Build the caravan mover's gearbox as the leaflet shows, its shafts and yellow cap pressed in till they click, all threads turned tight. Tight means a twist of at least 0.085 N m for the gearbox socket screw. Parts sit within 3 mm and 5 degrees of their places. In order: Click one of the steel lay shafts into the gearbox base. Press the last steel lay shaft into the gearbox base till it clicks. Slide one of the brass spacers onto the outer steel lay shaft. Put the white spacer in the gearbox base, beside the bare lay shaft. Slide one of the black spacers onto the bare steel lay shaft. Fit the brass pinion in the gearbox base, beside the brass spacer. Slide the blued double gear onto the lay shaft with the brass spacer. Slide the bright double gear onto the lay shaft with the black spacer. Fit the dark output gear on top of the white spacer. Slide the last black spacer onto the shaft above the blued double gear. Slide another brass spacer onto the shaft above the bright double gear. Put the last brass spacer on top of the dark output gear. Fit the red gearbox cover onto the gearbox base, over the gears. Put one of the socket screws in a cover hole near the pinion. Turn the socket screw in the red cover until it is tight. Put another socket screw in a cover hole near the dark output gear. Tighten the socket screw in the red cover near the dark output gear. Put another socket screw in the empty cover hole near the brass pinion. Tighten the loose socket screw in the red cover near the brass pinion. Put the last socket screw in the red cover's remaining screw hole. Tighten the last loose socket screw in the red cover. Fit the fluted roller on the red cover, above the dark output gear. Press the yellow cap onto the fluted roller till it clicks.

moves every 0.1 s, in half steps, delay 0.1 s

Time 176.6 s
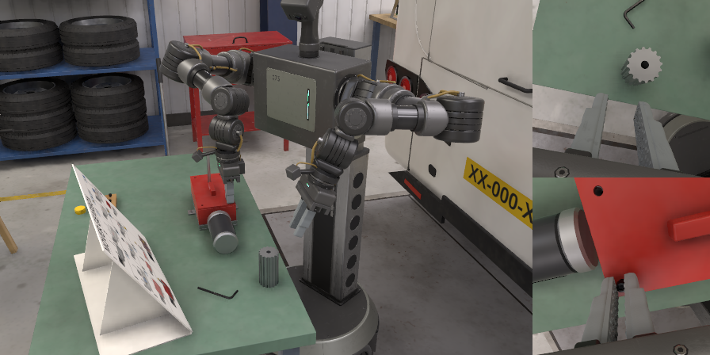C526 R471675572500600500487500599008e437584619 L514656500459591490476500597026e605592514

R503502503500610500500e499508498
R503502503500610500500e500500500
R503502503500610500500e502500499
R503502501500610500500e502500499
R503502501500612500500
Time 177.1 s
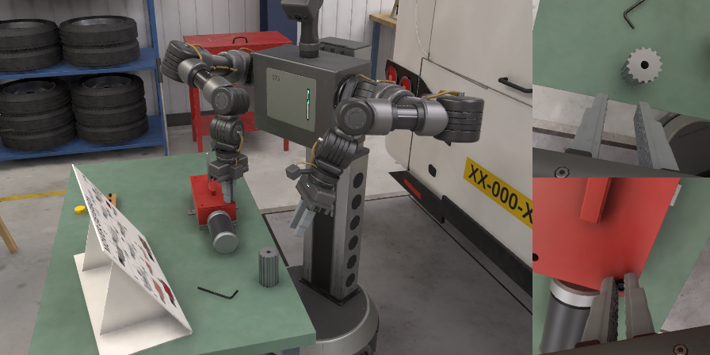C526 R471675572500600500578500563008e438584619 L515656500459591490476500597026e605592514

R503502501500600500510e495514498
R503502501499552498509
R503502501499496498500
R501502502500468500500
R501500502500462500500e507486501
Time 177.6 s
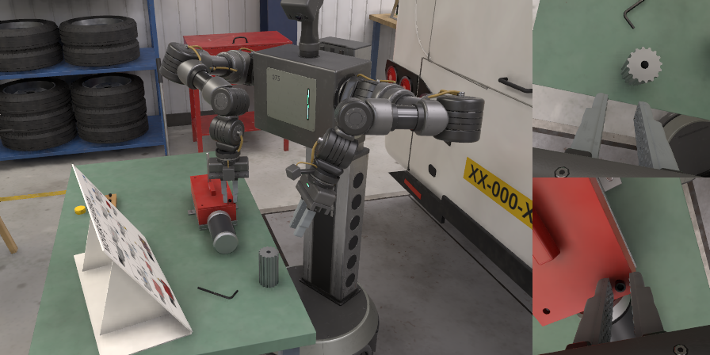C526 R472675572500600500600500508017e437585619 L515656500459591490476500597026e605592514

R501500502500462500500
R501500502500458500500
R501500502500434500500
R499502503498406501500
R501502502498392501500
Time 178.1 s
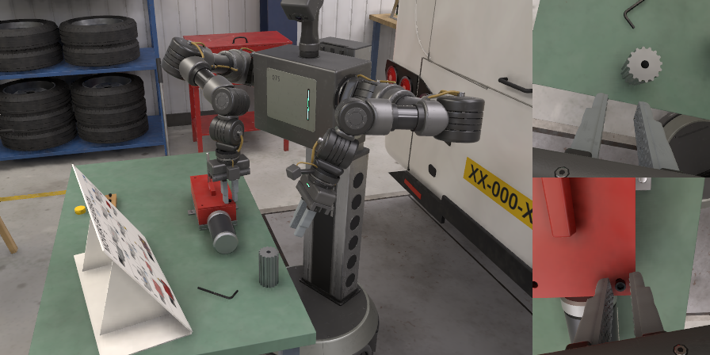C526 R471675572500600501587500549017e439582619 L515656500459591490476500597026e605592514

R502500504500390500500e518474501
R503500503500388500500
R503500501500388500500
R501500502500388500500
R499500503500390500500e520476500
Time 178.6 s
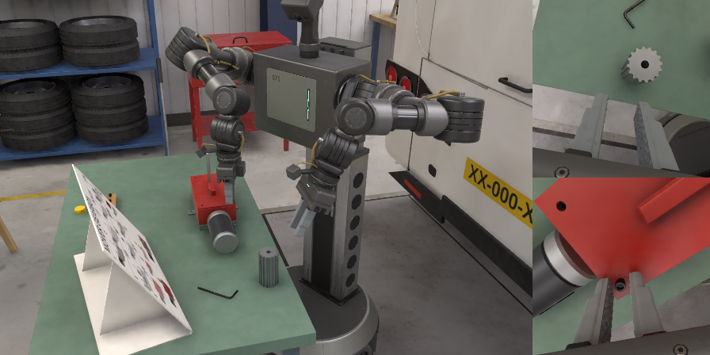C526 R472675572500600500504500600017e443575619 L515656500459591490476500597026e605592514

R501502502500390500500e513484500
R503500501500390500500e504496500
R501500502500388500500e496506500
R501500502500390500500
R501502502499390498500e496506500
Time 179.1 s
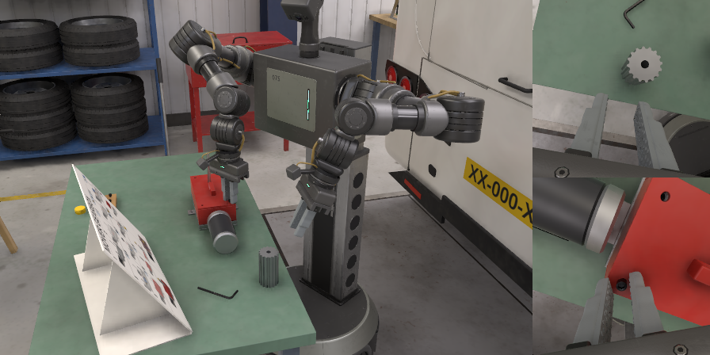C526 R472675572500600500417500556017e446571620 L515656500459591490476500597026e605592514

R501502502499388498500e496506500
R502502504500388500500e497508497
R501500502498390501500e497506497
R501502502500390500500e499504498
R501500502500390500500e497506499
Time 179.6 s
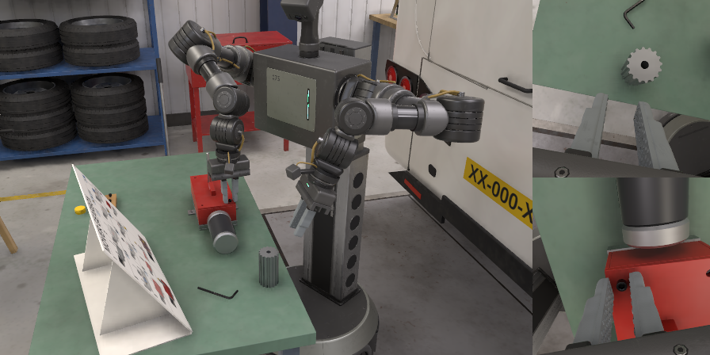C526 R472675572500600500409500458017e446571620 L515656500459591490476500597026e605592514

R501500502500390500500e497506499
R501500502500388500500e497506499
R501502502500390500500
R503502503500388500500e501502497
R502500504500390500500
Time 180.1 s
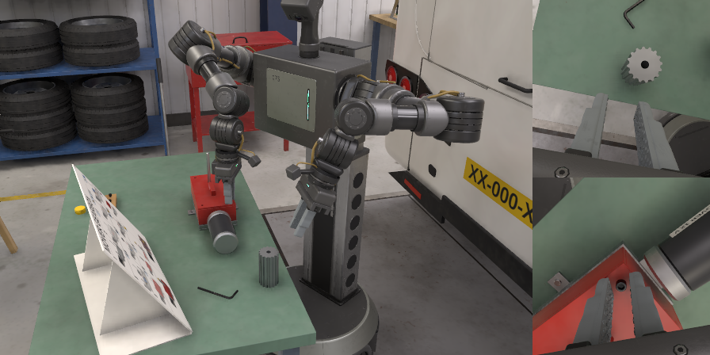C526 R471675572500600500489500401017e446571620 L515656500459591490476500597026e605592514

R501502502500398500500
R501500502500434500500
R503500503500474500500
hold
R501502502
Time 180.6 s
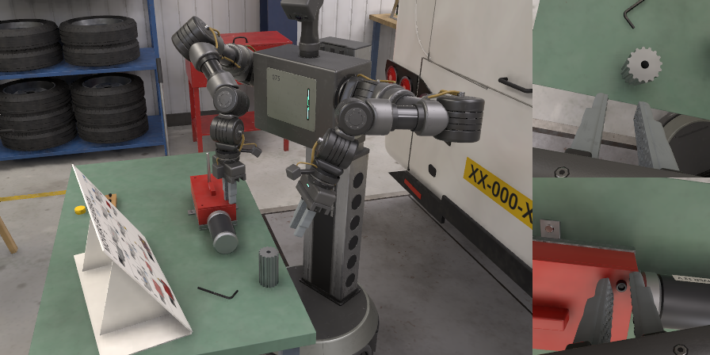C526 R472675572500600500556500417017e448569620 L515656500459591490476500597026e605592514

R501502502500508500483
R501502502500546500500
R501500502500588500500
R501500502500608500500
R501500502500610500500
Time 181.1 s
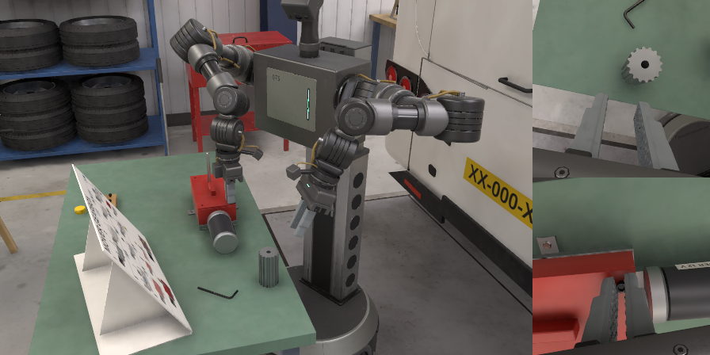C526 R472675572500600500526500403008e446571619 L515656500459591490476500597026e605592514

R501500502500610500500
R501500502500612500500
R501500502500612500500
R502500504500610500500
R502500504500610500500
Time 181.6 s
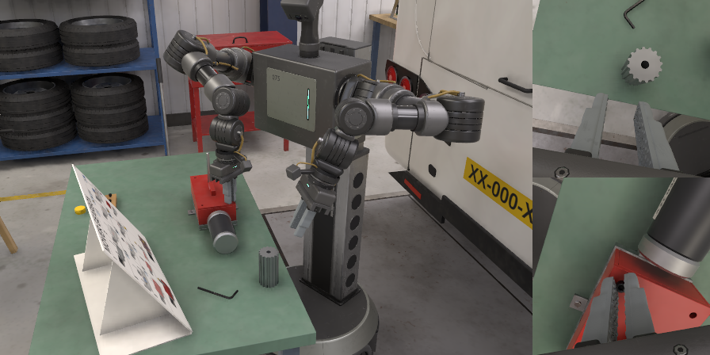C526 R472675572500600500431500427008e441578619 L515656500459591490476500597026e605592514

R502500504500610500500
R502500504500610500500e490524498
R502500504500606500500
R502500504500582500500
R502500504500554500500e501504497
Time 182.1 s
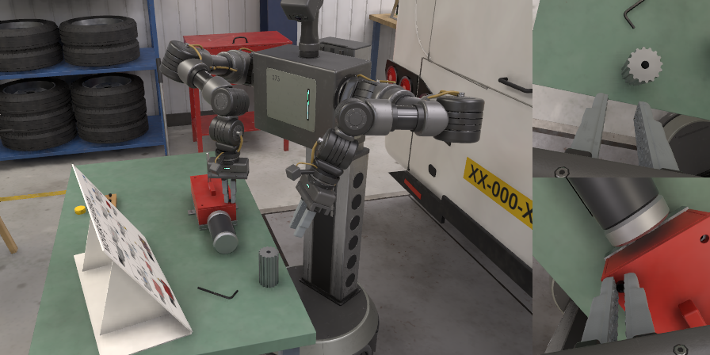C526 R471675572500600500402500519008e437585619 L515656500459591490476500597026e605592514

R502500504500538500500e506490499
R502500504500536500500
R502500504500536500500
R502500504500542500500
R502500504500566500500e505498497
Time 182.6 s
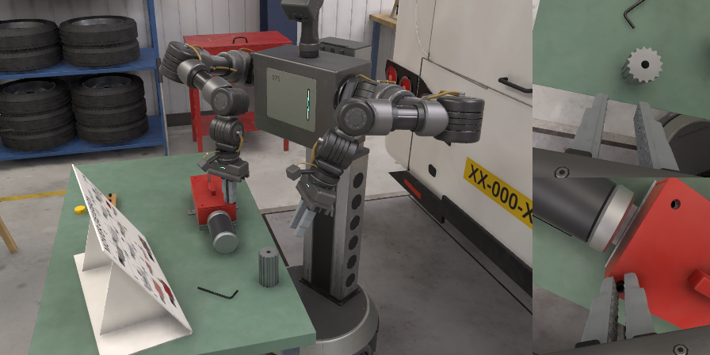C526 R471675572500600500418500557008e437585619 L515656500459591490476500597026e605592514

R502500504500594500500
R502502504500608500500e504498498
R503502503502612499500
R503502503502612499500e503504497
R503502503500610500500e503504497
